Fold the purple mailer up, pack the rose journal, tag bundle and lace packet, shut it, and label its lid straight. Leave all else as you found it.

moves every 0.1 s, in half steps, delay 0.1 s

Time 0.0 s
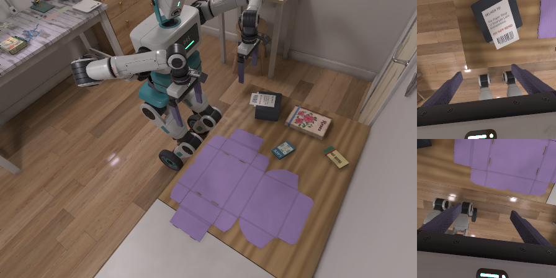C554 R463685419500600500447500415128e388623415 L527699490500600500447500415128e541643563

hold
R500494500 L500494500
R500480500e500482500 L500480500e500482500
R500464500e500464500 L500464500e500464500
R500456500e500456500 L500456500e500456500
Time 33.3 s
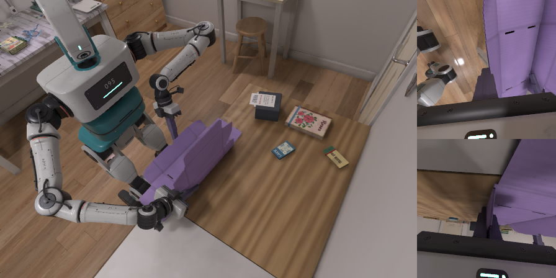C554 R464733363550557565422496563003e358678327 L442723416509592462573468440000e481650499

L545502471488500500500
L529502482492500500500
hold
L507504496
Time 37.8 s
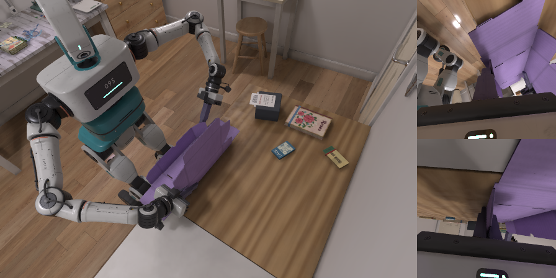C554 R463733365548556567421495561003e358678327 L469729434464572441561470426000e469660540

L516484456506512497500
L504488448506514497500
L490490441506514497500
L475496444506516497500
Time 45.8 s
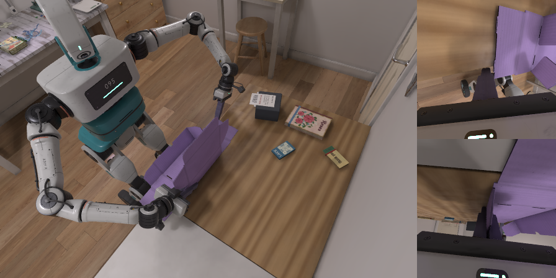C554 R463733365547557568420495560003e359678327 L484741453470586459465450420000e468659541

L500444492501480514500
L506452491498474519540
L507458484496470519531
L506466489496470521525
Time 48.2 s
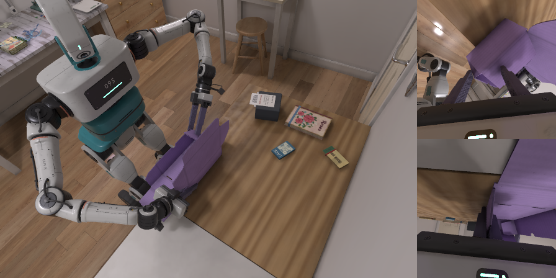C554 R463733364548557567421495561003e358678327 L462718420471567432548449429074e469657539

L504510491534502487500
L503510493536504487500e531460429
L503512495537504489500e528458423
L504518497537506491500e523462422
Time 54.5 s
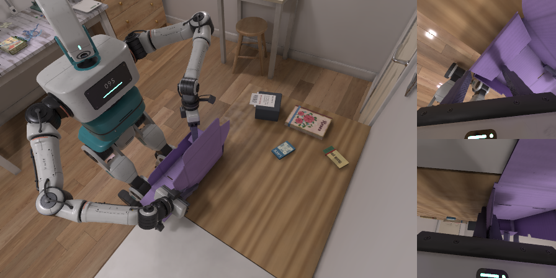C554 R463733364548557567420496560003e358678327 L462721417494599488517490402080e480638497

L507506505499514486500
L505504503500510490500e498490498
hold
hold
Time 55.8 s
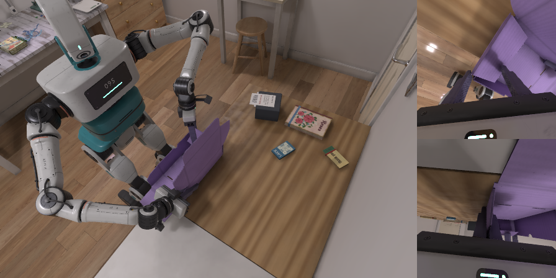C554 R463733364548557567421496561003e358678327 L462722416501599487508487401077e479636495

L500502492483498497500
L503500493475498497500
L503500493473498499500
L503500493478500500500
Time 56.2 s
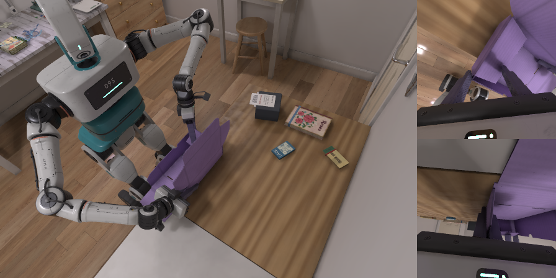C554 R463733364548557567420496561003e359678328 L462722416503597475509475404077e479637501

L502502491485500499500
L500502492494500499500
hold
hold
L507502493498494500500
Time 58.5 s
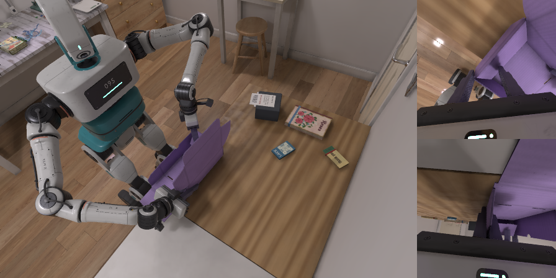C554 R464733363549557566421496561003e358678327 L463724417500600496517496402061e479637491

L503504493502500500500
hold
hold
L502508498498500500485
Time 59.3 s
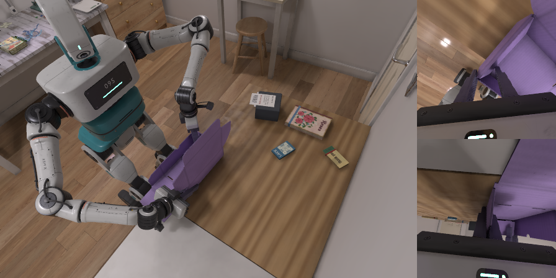C554 R464733363549557566421497562003e358678327 L463727419500600501517501401037e479637488

L501512496
L502512498
L502512500
L502510500
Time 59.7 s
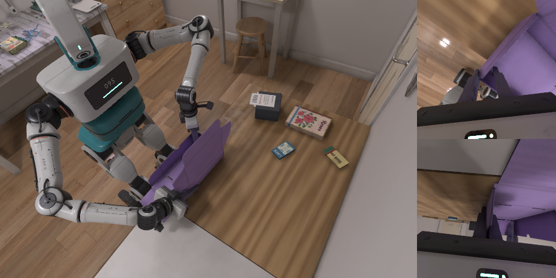C554 R464733363549557566421497562003e358678327 L463728420500600500516500401034e479638489

hold
hold
hold
L504504499500510500496
L506506499500522500493
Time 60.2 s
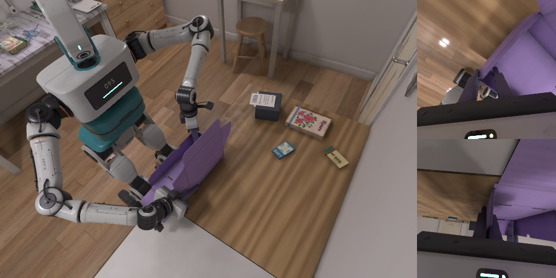C554 R464733363549557566421497562003e358678327 L463728420500600500516500401034e479638489

L510506500500528500500
L512506498500528500500
L511508496500528500500
L511508496500528500496
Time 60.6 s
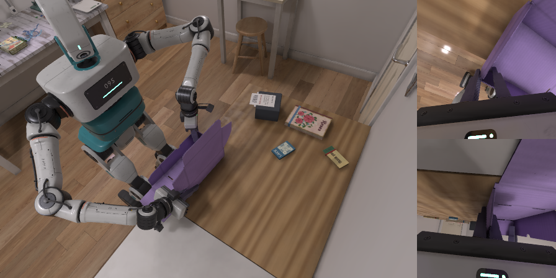C554 R464733363550557565422497562003e358678327 L463728420500600500498500400028e480639490

L515510493498528500495e500500498
L517510491498528500500e499502496
L516512489498528500500
L516512487498530500492
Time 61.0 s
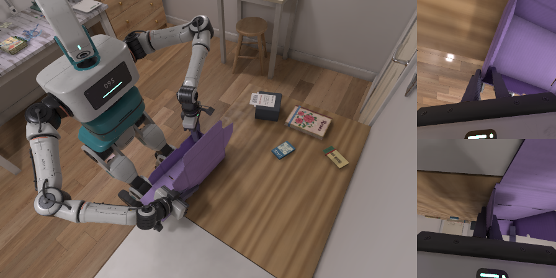C554 R464733362551556565423497564003e357679327 L465728421500600501475501403027e480639490

L515514485500530502500
L513514485500532502500
L515516481498532502500
L516518478498534502500
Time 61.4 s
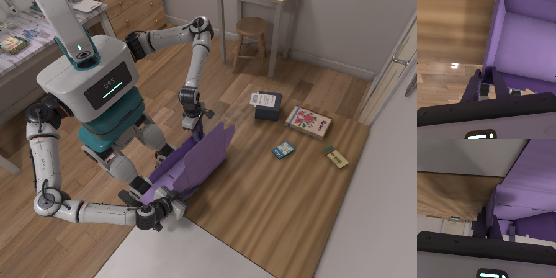C554 R464733362552556564424498564004e356679327 L466728420501600501459501409028e480640490

L518518476498536502500
L518520476498534502500
L517520480498524502500
L513520485498512502500
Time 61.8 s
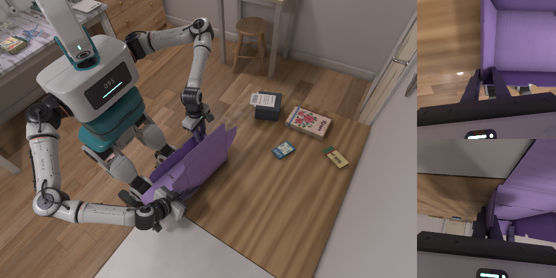C554 R464733361553556564424498565005e356679327 L469728418501600501442501419027e480641489

L511520486498504502490
L511520486498502500490
L509520484498502500490
L509520484496502501490
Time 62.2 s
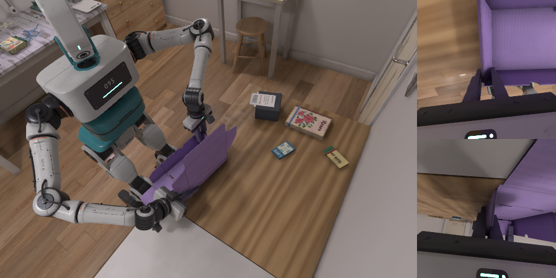C554 R464733361553556564424498565005e356679327 L470728419500600502438501421021e480641489

L507520482496502501490
L507520482498502500491
L506520480498502500491
L504520481496500501491
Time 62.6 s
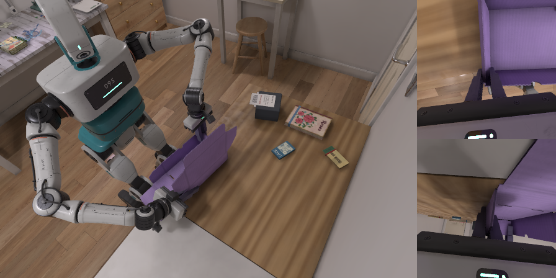C554 R464733361553556564424498565005e356679327 L470728419500600502438501422016e480641489

L504520481496500501492
L504520481498500500493
L504520479498500500493
L504520479496500501493
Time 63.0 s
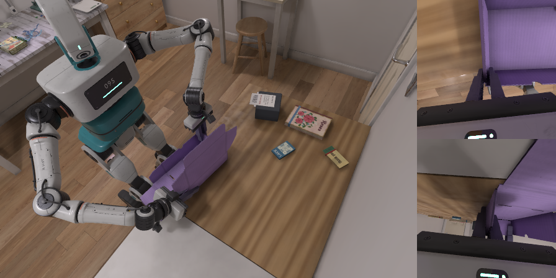C554 R464733361553556564424498565005e356679327 L470728419500600502438501422014e480642489

hold
hold
L502526479498500500504
L502532479
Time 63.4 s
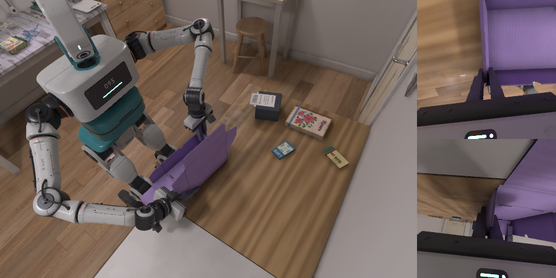C554 R464733361553556564424498565005e356679327 L470728419500600501438501422013e480642490

L502538479
L502542479
L502542479496500501500
R504506497500500502500 L504504497500500502500
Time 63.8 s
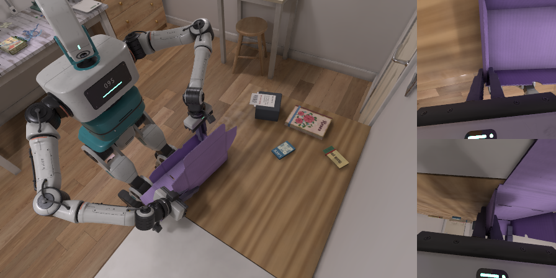C554 R464733361553556564424498565005e356679327 L471728419500600502438502422013e480642489

hold
L504506497
L502506500502500500504
hold
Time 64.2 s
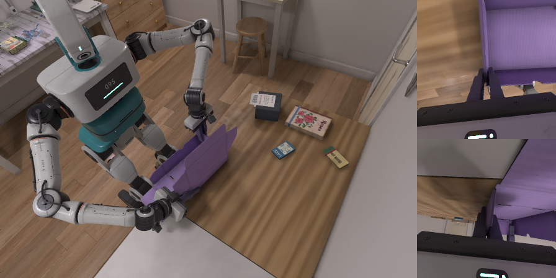C554 R465733360554556563426497567003e356679327 L471728418500600501437501422012e480642490

L502506500502500500510
hold
hold
hold
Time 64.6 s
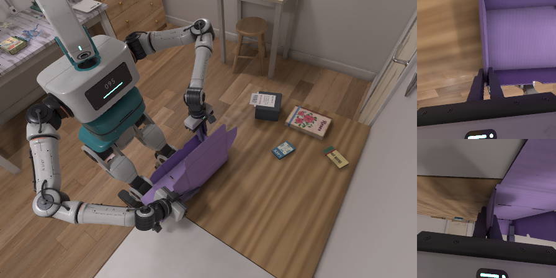C554 R465733360554556563426497567003e356679327 L471728418500600501437501422012e480642490

hold
hold
R496508501 L502500502500502500500
R496514501 L506498499500512500500
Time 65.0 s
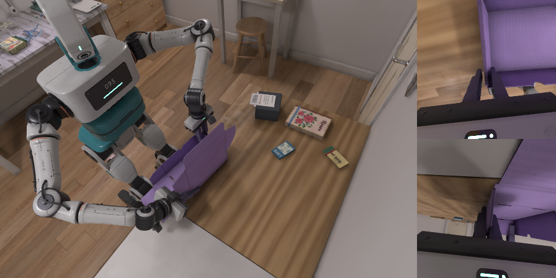C554 R465733360554556563425497567003e356679327 L471729418500600502437501422022e480642489

R496520501 L509498496498518498500
hold
hold
L507506495
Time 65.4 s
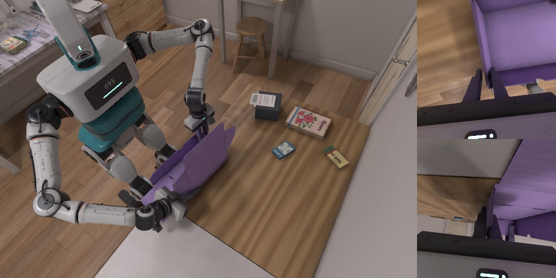C554 R465733360554556563425497567003e356679327 L472729418500600501431500428022e480642490

L510512490
L512514489502498500500
L510514490502496500500
hold
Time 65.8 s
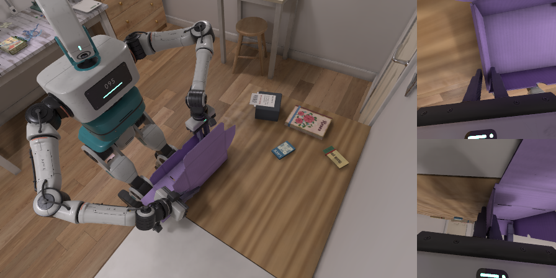C554 R465733360554556563425497566003e356679327 L473731416500600501432501427022e480644487

R496520501500496500500 L504504497
L504502499500500498477
hold
L502502500500500500500
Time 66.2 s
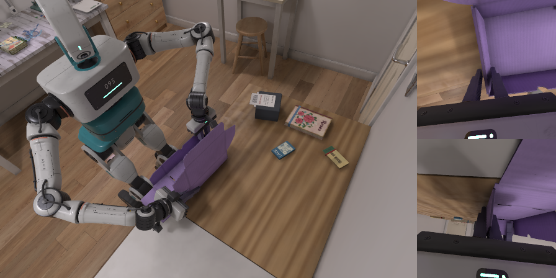C554 R465733360554556563425497566003e356679327 L473731416500600501432501427022e480644487

hold
hold
hold
hold
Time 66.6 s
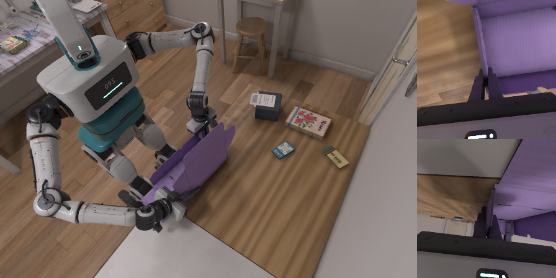C554 R465733361554556563425498566003e356679327 L473731416500600501432500426008e480644487

hold
hold
L502506500500500500504
L502510500
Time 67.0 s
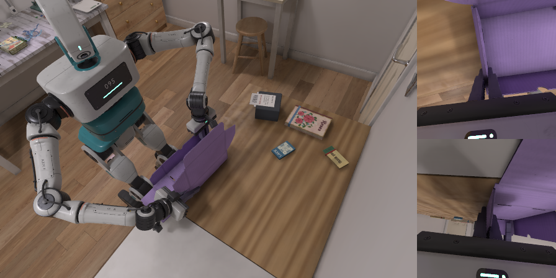C554 R465733361554556563425498566003e356679327 L473731416500600501432501426008e480644487

L502514500
L502518500
L502516500
hold
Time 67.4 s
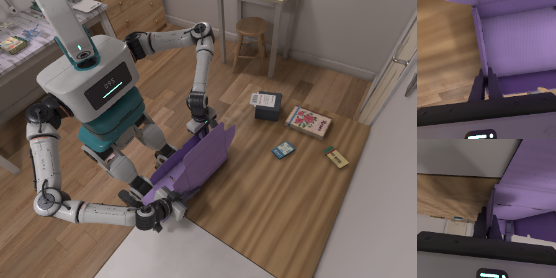C554 R465733361554556563425498566003e356679327 L473732416500600501432500426008e480644487

L502514500
hold
hold
R494520501500496500511
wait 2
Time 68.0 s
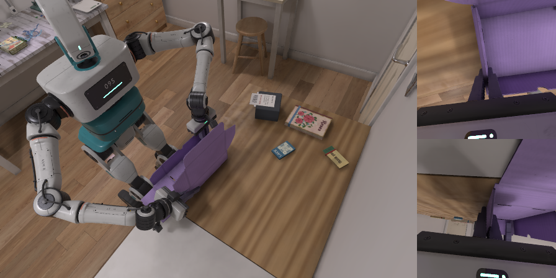C554 R465733361554556563425498566003e356679327 L473732416500600501432500426008e480644487

hold
hold
R496520499
R498510498 L502514500
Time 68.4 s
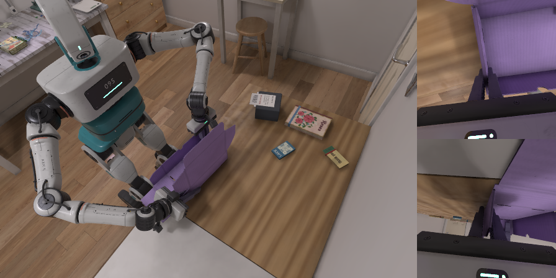C554 R465733361554555564424498565014e356679327 L473732416500600501432500426008e480644487

R500494500497500507500
R491484483
R469478455494500501500
R448482435492500500500
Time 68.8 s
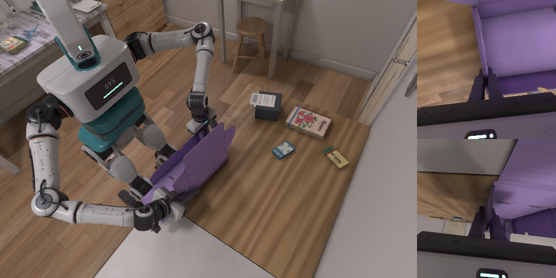C554 R463731358552557563425497566014e356678326 L473732416500600501432500426008e480644487

R441486428492498500500
R443488426491498498497
R445488425491498498500
R466490431487498496500
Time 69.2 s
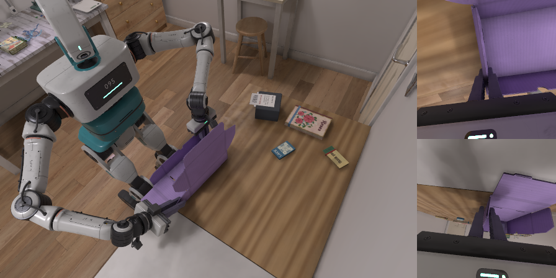C554 R450727342553561559424503565013e344674323 L473732416500600501432500426008e480644488

R507492442476500492489e499476494
R525494460476500494500e512480498
R515498483
R503502495498500500500
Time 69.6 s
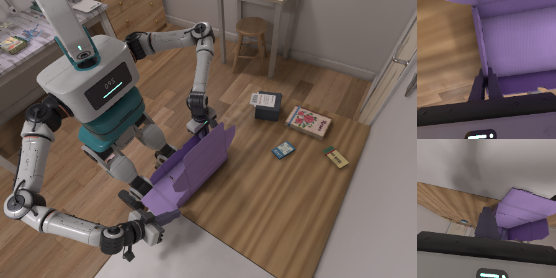C554 R449725331555567550424515563000e342670322 L473732416500600501432500426008e480644487

hold
R502502502
R510506518496498499500
R525514546487492498500
R521514555481490498500
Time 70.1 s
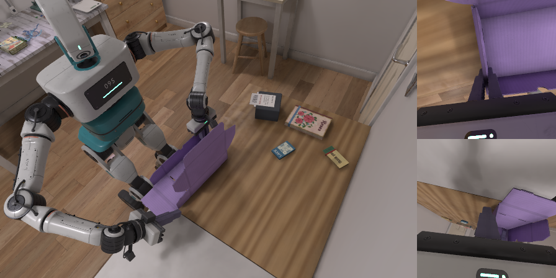C554 R450725333555567550424516562000e342670322 L473732416500600501432500426008e480644487

R500508543483494495500
R481502528484498491500
R470500526486498491500
R472502532486498491500
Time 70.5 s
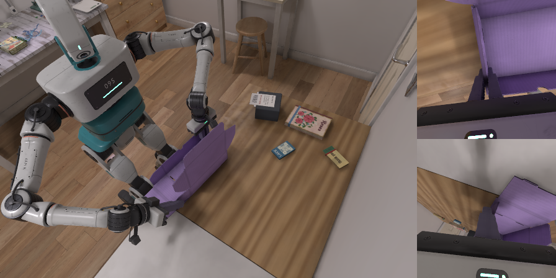C554 R451727343556571543422528556000e339668321 L474732416500600501432500426008e480644487

R477502541484498489500
R485502546482498491500
R496500544484498491500
R506500544484498491500
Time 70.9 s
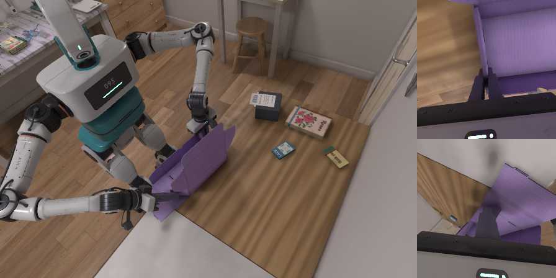C554 R446727351561571534424541551000e331666321 L474732416500600500432500427008e480644487

R513500544482498491500e514490497
R523500544482498489500
R534502540479498488500
R543502532477498488500
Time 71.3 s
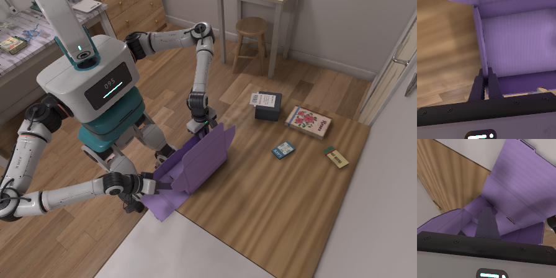C554 R448726361566571525427553543000e334665321 L474732416500600501432500427008e480644487

R549502521477498488500
R553500510477496488500
R557502499473496487500
R546502495475498489500
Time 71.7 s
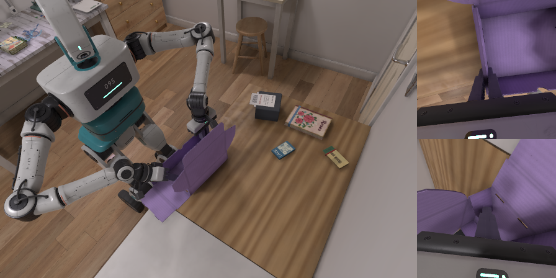C554 R458727366572568514432566531000e344669322 L474732416500600500432500427008e480644487

R522502498
R506500497498500498500
hold
R485494495505498503500
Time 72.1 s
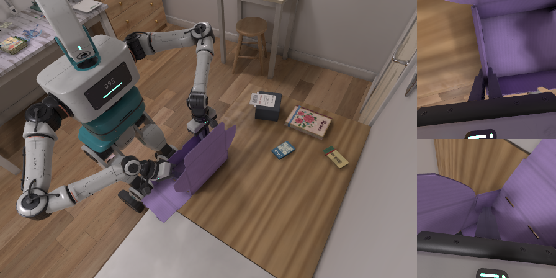C554 R464727366575565508435572523000e349672323 L474732416500600500433500426008e480644487

R453482491514494509500
R443476491516492511500
R460480496512492508500e462464491
R478480502505494505500
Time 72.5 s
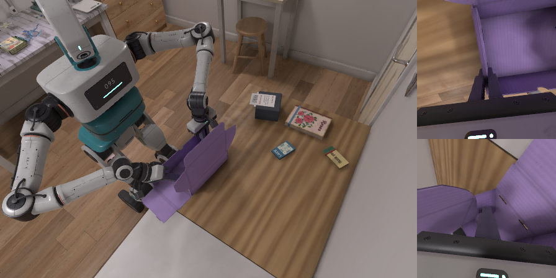C554 R456723364572568515431567526000e341666321 L474732416500600500433500426008e480644488

R487474507498496502500
R481466508496492503500
R467462507498488502500
R445472501505484505500
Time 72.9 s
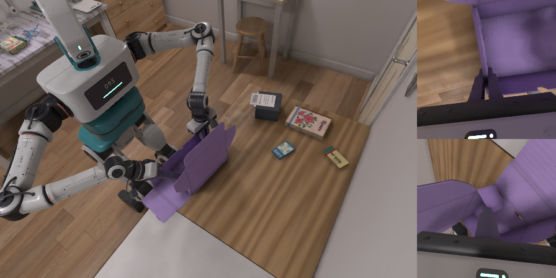C554 R452717366569570519428566522000e338661320 L474732416500600500433500426008e480644487

R424488497512478510500
R407496494519476513500
R399498495521474512500
R402506507518478511500
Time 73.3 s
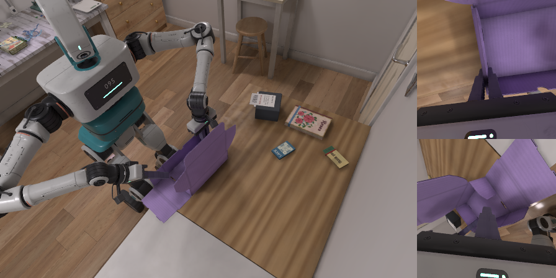C554 R432713365559571537420558515000e317658322 L474732416500600500433500426008e480644487

R407516526512484508500
R422526538
R445532539502496502500
R474536532500498500500
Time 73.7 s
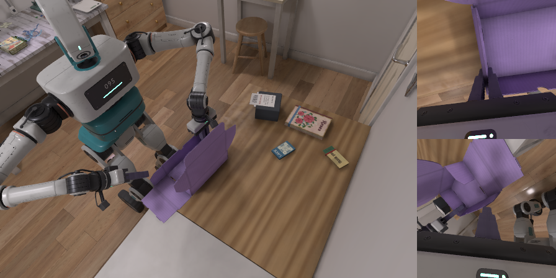C554 R415715370553570547417555511000e306658326 L474732416500600500433500426008e480644487

R498540523495500497500
R512542518495500495500
R517542515495500495500
R520536508495500497500
